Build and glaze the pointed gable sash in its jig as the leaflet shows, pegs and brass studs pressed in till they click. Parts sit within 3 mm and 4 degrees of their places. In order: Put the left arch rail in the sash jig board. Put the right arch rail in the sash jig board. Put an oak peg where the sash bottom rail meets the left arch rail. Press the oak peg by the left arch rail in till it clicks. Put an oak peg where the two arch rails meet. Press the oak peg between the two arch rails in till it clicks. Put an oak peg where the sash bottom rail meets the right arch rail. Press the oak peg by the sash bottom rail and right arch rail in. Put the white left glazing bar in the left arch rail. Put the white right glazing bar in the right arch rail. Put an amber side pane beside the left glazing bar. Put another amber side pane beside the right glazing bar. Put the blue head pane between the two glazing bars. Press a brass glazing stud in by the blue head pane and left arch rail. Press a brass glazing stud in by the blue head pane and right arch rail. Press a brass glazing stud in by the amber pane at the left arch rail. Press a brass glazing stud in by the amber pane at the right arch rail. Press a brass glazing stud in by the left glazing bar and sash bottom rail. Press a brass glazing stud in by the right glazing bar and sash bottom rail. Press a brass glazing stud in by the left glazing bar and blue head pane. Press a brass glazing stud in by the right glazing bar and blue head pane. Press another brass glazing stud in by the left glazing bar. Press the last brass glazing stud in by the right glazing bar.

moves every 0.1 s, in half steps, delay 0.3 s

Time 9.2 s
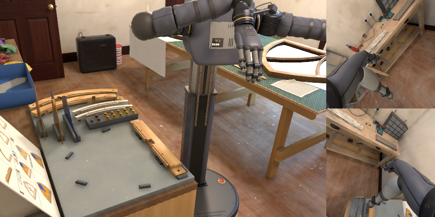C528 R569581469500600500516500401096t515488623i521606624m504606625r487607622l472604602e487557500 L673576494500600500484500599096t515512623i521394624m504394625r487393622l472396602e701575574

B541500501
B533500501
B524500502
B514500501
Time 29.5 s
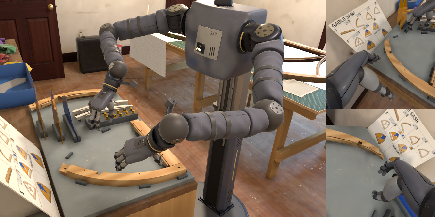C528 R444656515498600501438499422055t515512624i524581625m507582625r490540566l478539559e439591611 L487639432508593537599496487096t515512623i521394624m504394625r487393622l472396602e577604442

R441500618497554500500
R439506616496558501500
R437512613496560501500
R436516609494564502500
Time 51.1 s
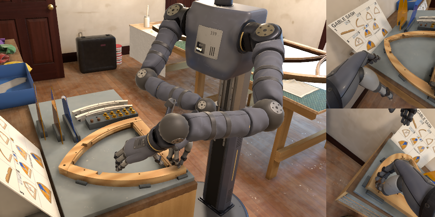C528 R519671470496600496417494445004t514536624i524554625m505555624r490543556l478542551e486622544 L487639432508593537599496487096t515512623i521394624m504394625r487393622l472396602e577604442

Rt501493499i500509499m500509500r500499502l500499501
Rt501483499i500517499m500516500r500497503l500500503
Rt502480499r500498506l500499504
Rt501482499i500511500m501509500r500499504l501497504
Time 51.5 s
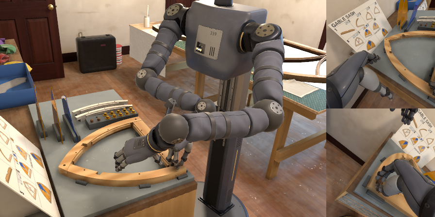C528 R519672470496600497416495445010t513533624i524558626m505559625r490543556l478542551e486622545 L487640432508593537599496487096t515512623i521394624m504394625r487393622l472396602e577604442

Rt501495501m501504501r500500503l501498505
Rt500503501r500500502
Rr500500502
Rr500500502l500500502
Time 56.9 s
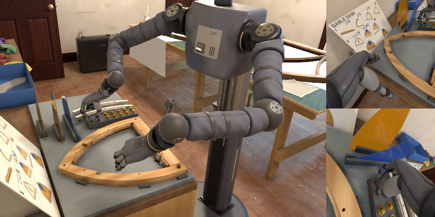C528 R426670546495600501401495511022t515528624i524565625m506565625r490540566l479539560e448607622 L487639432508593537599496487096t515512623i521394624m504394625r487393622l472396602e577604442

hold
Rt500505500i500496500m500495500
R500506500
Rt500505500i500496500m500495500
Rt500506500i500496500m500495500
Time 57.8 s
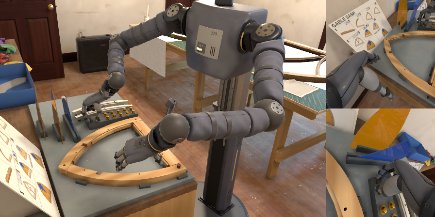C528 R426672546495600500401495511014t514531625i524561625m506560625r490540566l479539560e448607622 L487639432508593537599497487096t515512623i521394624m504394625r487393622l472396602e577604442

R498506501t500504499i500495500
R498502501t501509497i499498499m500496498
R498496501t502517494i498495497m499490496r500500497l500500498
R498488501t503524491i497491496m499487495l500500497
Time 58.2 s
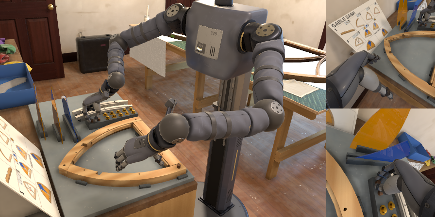C528 R426672546495600500401495511007t515534626i524556626m506556626r490540566l479539560e448607622 L487639432508593537599496487096t515512623i521394624m504394625r487393622l472396602e577604442

R500480500t502521492m499489495r500500497l501500497
R503476500i498490496r500500497l501500497
R503470500r500500497
R500460500m500489495r500500497l500500498
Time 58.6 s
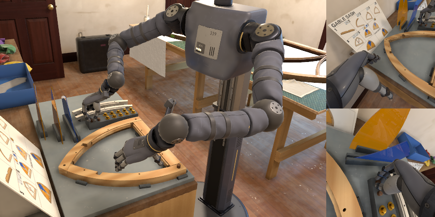C528 R426671546495600500401495511004t515537625i523556625m506555625r490540564l479539558e448607622 L487640432508593537599496487096t515512623i521394624m504394625r487393622l472396602e577604442

R497452487500498500500r500500497l500500498
R496444461500494500500
R492454427500488500500t501520492r500501497l500501498e483494441
R488478391502482499500i498489496m498488494l500501498e484504411
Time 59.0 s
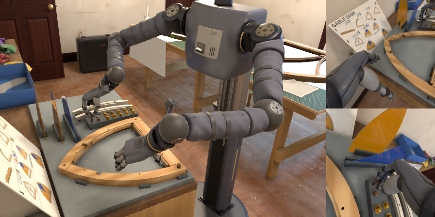C528 R426666546495600500401495511003t515537625i524556625m506555626r490540561l479539555e447605623 L487639432508593537599496487096t515512623i521394624m504394625r487393622l472396602e577604442

R484498368502480499500t501521492e491510392
R484504360500478500500t501522492r499501499l500501499
R486502361498476501500i497489495
R485502364498476501500t500519492i496486494m500496498r499501499l500501499
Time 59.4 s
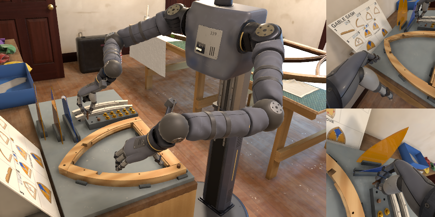C528 R424656532495600500400495503004t516537625i524556625m507556626r491541558l479540552e444604611 L487639432508593537599496487096t515512623i521394624m504394625r487393622l472396602e577604442

R484502363498478501500t502519492i496487495m500496499r500501499l500501499
R484504363498478501500e528486383
R485508370498478501500e535482390
R487514387498480501500e541486401
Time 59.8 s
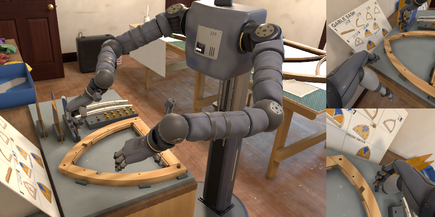C528 R421656506495600500401495489000t516541624i526558626m505547622r490541557l478541552e445606587 L487640432508593537599496487096t515512623i521394624m504394625r487393622l472396602e577604442

R491524420498486501500
R496534461
R496530490497498503500
R498518501
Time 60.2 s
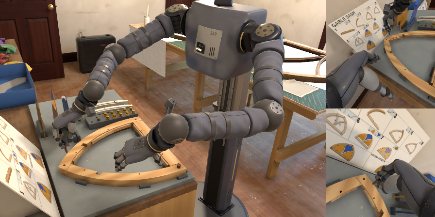C528 R417658475496600500404496471000t516542624i526558626m505546622r490542556l478542551e452603563 L487640432508593537599496487096t515512623i521394624m504394625r487393622l472396602e577604442

Rt501513495i496489496m501500500r500501499
hold
R500500500r500501500
R503502500498500504500
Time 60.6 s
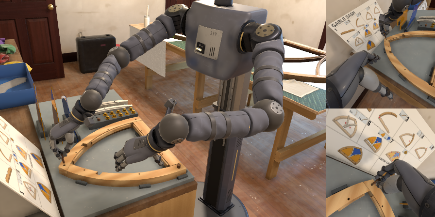C528 R416663469495600499405495468000t516542624i526558626m505546622r490542556l478542551e457604557 L487639432508593537599496487096t515512623i521394624m504394625r487393622l472396602e577604442

R505504503496500511500
R507508505497500515500
R507506505499500517500
R507506502498500513500
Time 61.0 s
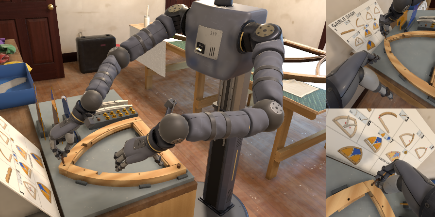C528 R417663469494600498405493468000t517541624i525560627m506546622r490543556l478542551e456604558 L487640432508593537599496487096t515512623i521394624m504394625r487393622l472396602e577604442

R503510500
R500516500
R500518500
R501518502
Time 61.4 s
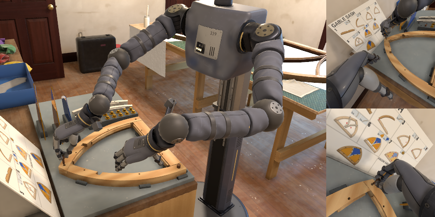C528 R418665470483598496407482469000t517541624i525560627m506545622r490543556l478542551e457606560 L487639432508593537599496487096t515512623i521394624m504394625r487393622l472396602e577604442

R501518502
R500518500
R500516500
R500512500t499514494
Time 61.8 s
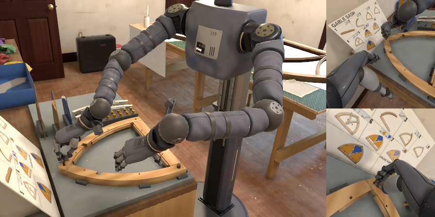C528 R418668470483598496407482469000t517541624i525560627m506545621r490543556l478542551e458608559 L487639432508593537599496487096t515512623i521394624m504394625r487393622l472396602e577604442

Rt499516493i497486495
Rt499518492i497485494m500500501
R500508500t500519492i496484494m500499500
Ri496485495
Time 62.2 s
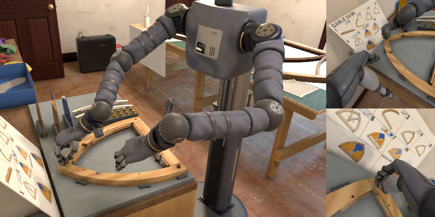C528 R418671470482598496407482469000t517542624i525560627m506545621r490543556l478542551e459609559 L487639432508593537599496487096t515512623i521394624m504394625r487393622l472396602e577604442

Rt500509497i498493498
Rt500499500i500501500m500501500
Rt500498500i500502500m500502500
Rt500497500i500503500m500503500
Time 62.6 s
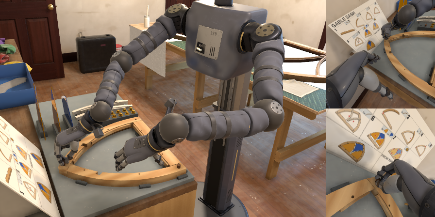C528 R418671470482598496407482469000t516542623i526558626m506545621r490543556l478542551e459609558 L487639432508593537599496487096t515512623i521394624m504394625r487393622l472396602e577604442

Rt500496500i500504500m500505501
Rt499492500i500507499m501514503r500499502l500499501
Rt498483501i499514499m501528505r500497503l501498505
Rt498482501i498513499m501531505r500498506l500499504
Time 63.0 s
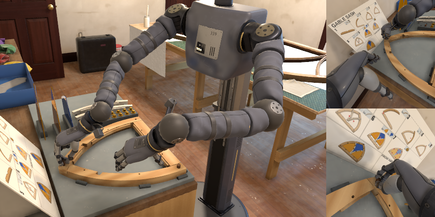C528 R418671470482598496407482469000t517540624i526561627m506545620r490543556l478542551e459609558 L487639432508593537599496487096t515512623i521394624m504394625r487393622l472396602e577604442

Rm500531502r500499504l501498504
Rt499490500i498502500m500510501l500499504
Rt500496500m500499501r500500502l501499504
Rt500499500m500493501r500500502
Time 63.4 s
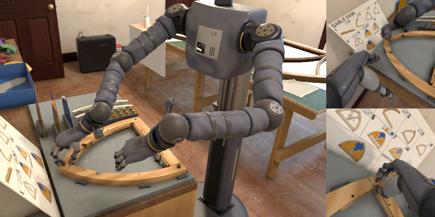C528 R417671470482598496407482469029t516527624i525573626m507569624r490541559l478540554e459609558 L487639432508593537599496487096t515512623i521394624m504394625r487393622l472396602e577604442

Ri500499500m500495500r500500502
R500500503r500500502l500500501
R498498504r500500502
R498496507r500500502
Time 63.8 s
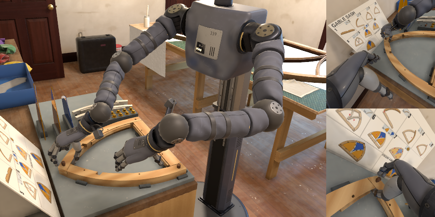C528 R418672470483598496407482469044t515518624i523576626m506579625r490541562l479539558e459609558 L487639432508593537599496487096t515512623i521394624m504394625r487393622l472396602e577604442

R498488504
R500478503
R493476498500500497500
R481484493503500492500
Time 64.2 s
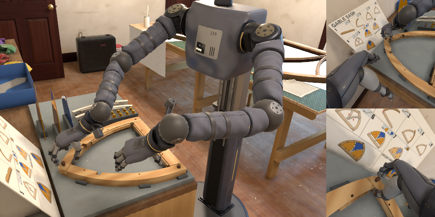C528 R417671471483598496407482469042t515519625i524575626m506575625r490541565l479539559e459609559 L487639432508593537599496487096t515512623i521394624m504394625r487393622l472396602e577604442

R473490487504500486500
R468492485504500483500
R468494485504500483500
R470494487503500485500
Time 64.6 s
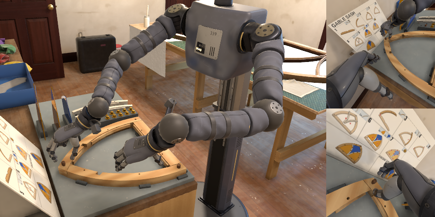C528 R416667470485599497406485469042t515519625i524575626m506575625r490541566l479539559e458607559 L487639432508593537599496487096t515512623i521394624m504394625r487393622l472396602e577604442

R481498493501500489500
R492502497
R497510500
R498514501
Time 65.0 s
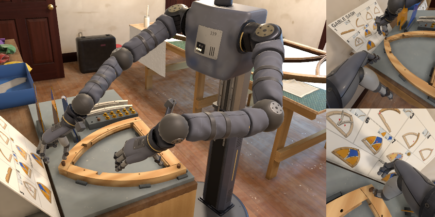C528 R409666467498600500405498468042t515519625i524575626m506575625r490541566l479539559e461602551 L487639432508593537599496487096t515512623i521394624m504394625r487393622l472396602e577604442

R500516503
R501520502
R500528503t501500500
R500534503
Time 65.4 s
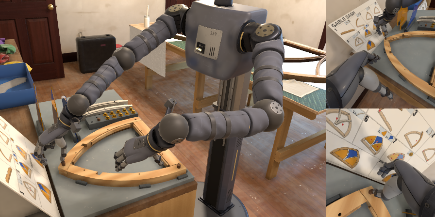C528 R408668467500600500405500468042t515518625i524575626m506575625r490541566l479539559e463602548 L487639432508593537599496487096t515512623i521394624m504394625r487393622l472396602e577604442

R498534504
hold
R498528504t502501500
hold
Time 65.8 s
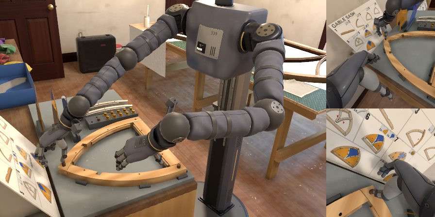C528 R409669467500600499405500468042t514518624i524575626m506575625r490541566l479539559e465602546 L488639432508593537599497487096t515512623i521394624m504394625r487393622l472396602e577604442

R497528503501502502500t503501501
hold
hold
hold
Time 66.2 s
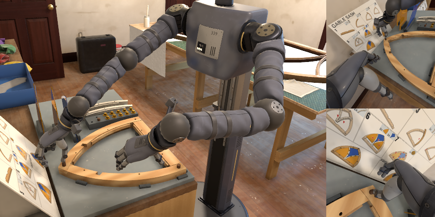C528 R409670467500600499405500468042t514518624i524575626m506575625r490541566l479539559e465602546 L488639432508593536599497487096t515512623i521394624m504394625r487393622l472396602e577604442

R498510504t502508500i500495500m500495500
R501492510t501510500
R506478532501506504500t500505500i500494500m500495500e447506564
R514468556500510503500t499504500i500494500m500495500
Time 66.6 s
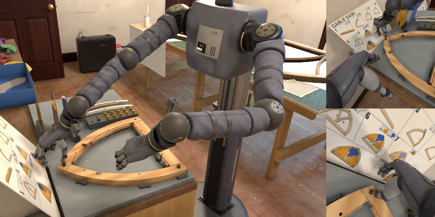C528 R409669467501600499405501468043t514518624i524575626m506575625r490541566l479539559e465601546 L488639432508593537599497487096t515512623i521394624m504394625r487393622l472396602e577604442

R523472581500512503500t500502500m500495500
R530484601498514501500t500504499i500498499m500498499
R534496616500516500500t500501500i500498500m500499500
R534500621501518502500t501508498i500495499m500497499r500500499l500500499e468514613
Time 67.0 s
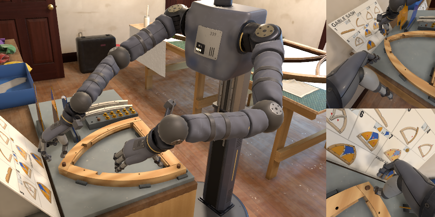C528 R410666473499600500404499472029t515525624i524569626m506570625r490541566l479539559e456603558 L487640431508593537599496487096t515512623i521394624m504394625r487393622l472396602e577604442

R535500623501520502500t500500501i500501500m500500501r500499500l501500500e475508609
R538498626500520500500i500501500m500500501r500500501e484506607
R538498626500520500500m500501501l500500501e493504604
R536498627501520502500e497498600
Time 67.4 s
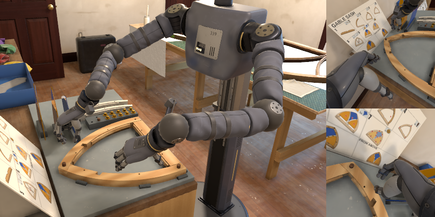C528 R417664496497600499401497483022t515529624i524565625m506566625r490541566l479539559e447607582 L487639432508593537599496487096t515512623i521394624m504394625r487393622l472396602e577604442

R536500627503518500500e501494599
R537500625503518500500e506488598
R533506614501518502500e511486589
R526524591501516502500
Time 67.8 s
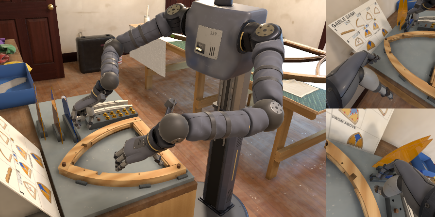C528 R425663522496600499400496498023t515528625i524566625m506566626r490540566l479539560e445608604 L487639432508593537599496487096t515512623i521394624m504394625r487393622l472396602e577604442

R520538562500510500500
R508542530
R501534507
R500518500
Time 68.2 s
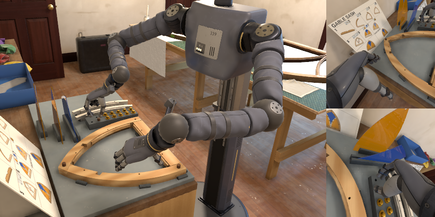C528 R431665544494600500401494509023t515528625i524566625m506566626r490541566l478539560e447606622 L487639432508593537599496487096t515512623i521394624m504394625r487393622l472396602e577604442

hold
Rt500499500
hold
R500504500t500506500i500496500m500494500
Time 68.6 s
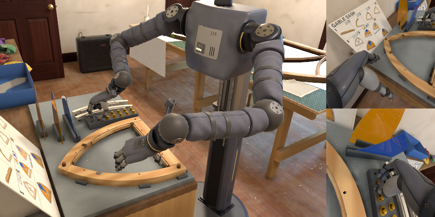C528 R433672550495600500401495511022t515528625i524566625m506566626r490541566l478539560e449607625 L487639432508593537599496487096t515512623i521394624m504394625r487393622l472396602e577604442

R500506500t500505500
Rt500506500i500495500m500494500
Rt500507499i500495500m500494499
R497508503t500507499i500495500m500494499
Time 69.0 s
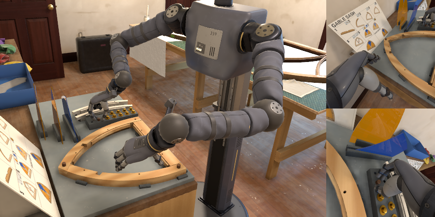C528 R433672549495600500401495511019t515530625i524564625m506564626r490541566l478539560e449607625 L487639432508593537599496487096t515512623i521394624m504394625r487393622l472396602e577604442

Rt500507499i500495500m500494500
Rt500501500i500495500m500501500
Ri500495500m500501500
R497506503t501505498i500498499m500497498
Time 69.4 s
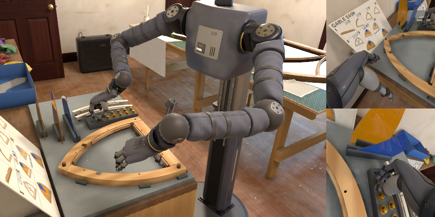C528 R433672549495600500401495511009t514534625i524558625m506557625r490541566l478539560e449608625 L487639432508593537599496487096t515512623i521394624m504394625r487393622l472396602e577604442

R497502503t501513496i499496498m499492497r500500498l501500498
R498496501t502522492i498493496m499489495r500500497l501500497
R498488501t502523491i497490496m499489495
R500480500r500500497l501500497
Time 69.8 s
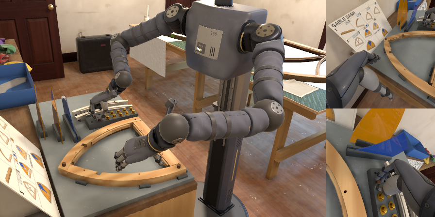C528 R433672549495600500401495511007t515534625i524555626m507557625r490541566l478539560e449608625 L487639432508593537599496487096t515512623i521394624m504394625r487393622l472396602e577604442

R500476500t502520492r500500497
R500472500i498489495l501500497
R500466500t501519493i498488495r500500497
R506458500
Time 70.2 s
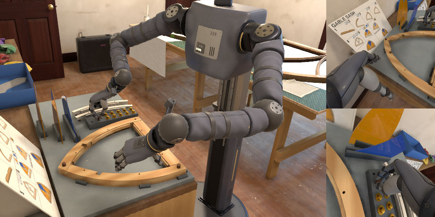C528 R433669550495600500401495511003t515538624i524556625m506556625r490540563l479539556e449607625 L487639432508593537599496487096t515512623i521394624m504394625r487393622l472396602e577604442

R523446502502502499500i497490496r499500497l500500498e490482498
R551448506502504499500
R589472511500506500500
R607496513500506500500r500501498l500501499
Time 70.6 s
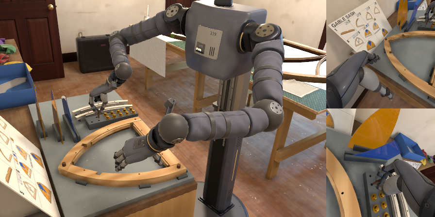C528 R434661550495600500401495512003t515538624i525555625m506556625r491540560l480539554e448605626 L487639432508593537599496487096t515512623i521394624m504394625r487393622l472396602e577604442

R590504509500504500500e497516463
R569506506502504499500e470466447
R558504506502504499500i498489496r500501499l500501499e458438430
R553504507502504499500e462434422
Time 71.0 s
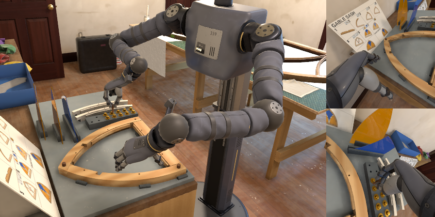C528 R452656552495600500401495515003t515538624i524556625m506556625r490540557l479540552e448607623 L487639432508593537599496487096t515512623i521394624m504394625r487393622l472396602e577604442

R563510509502504499500e471444406
R574518510502506499500r500502499l500501500e485460388
R558528508e498484412
R528534505e505504456
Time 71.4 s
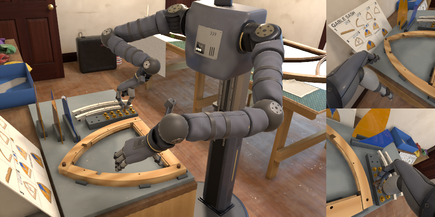C528 R462657553494600500402495517003t515538624i524555625m506556625r490541556l478541551e441598610 L487640432508593537599496487096t515512623i521394624m504394625r487393622l472396602e577604442

R508526503e504508486
R500512503e502502496
R498502501500500500500e500500500
hold
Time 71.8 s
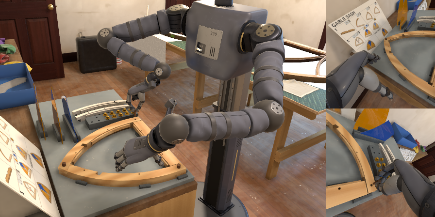C528 R474663554495600501402494520003t515538624i524555625m506556625r490543556l478542551e440594593 L487640432508593537599496487096t515512623i521394624m504394625r487393622l472396602e577604442

hold
R503504500
R503508500
R503512500
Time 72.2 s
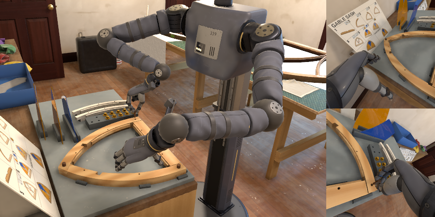C528 R474663555495600501402494520003t515538624i524555625m506556625r490543556l478542551e440594593 L487639432508593537599496487096t515512623i521394624m504394625r487393622l472396602e577604442

R502512499
R500514500
R500518500t500519493
R501520502
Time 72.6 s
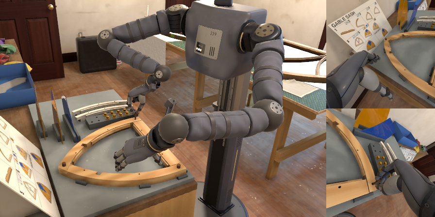C528 R474665555495600501402495520003t515538624i524555625m506556625r490543556l478542551e440595592 L487639432508593537599496487096t515512623i521394624m504394625r487393622l472396602e577604442

R500520500
R500516500
R500514500
R501510502
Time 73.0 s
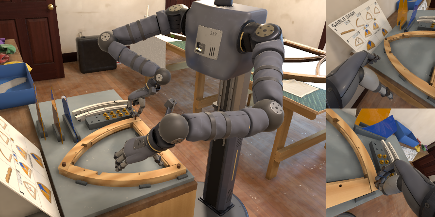C528 R474669555495600501402495520003t515537624i524555625m506556625r490543556l478542551e441597592 L487639432508593537599496487096t515512623i521394624m504394625r487393622l472396602e577604442

hold
hold
Rt501513495i498493497m500492496
Rt500503499i499498499m500498499
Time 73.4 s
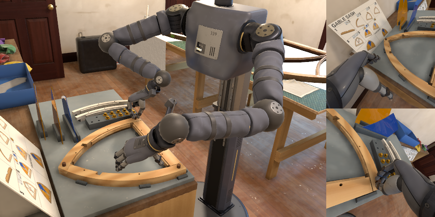C528 R474671555494600501402494520003t514537624i524555625m506556625r490543556l478542551e441598592 L487639432508593537599496487096t515512623i521394624m504394625r487393622l472396602e577604442

Rt500499500i500501500m500501500
Rt500498500i500502500m500503500
R500504500t500497500i500504500m500504500
Rt500495500i500506500m500506500r500499501l500500501
Rt500486500i501515500m500514500r500498504l501498503
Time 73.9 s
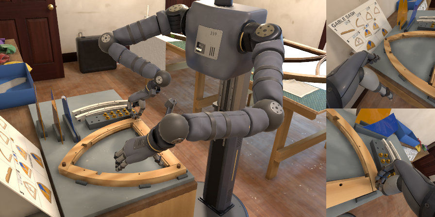C528 R474671555494600501402494520005t514536624i524556625m506557625r490543556l478542551e441598592 L487639432508593537599496487096t515512623i521394624m504394625r487393622l472396602e577604442

Rt501485500i500516500m500515500l501497504
Ri499512500r500498507l500499503
Rl500500502
Rl500500502
